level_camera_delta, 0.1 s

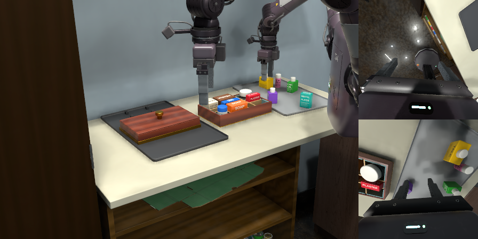R 357 580 1839, 0 100 0, 58 0 81, 51. L 53 352 1012, 0 100 0, 17 0 99, 110. Base. Camera 682, -1 39 92, 100 4 0

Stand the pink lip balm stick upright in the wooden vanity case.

R528502545500485500497 L500500500 B500500500
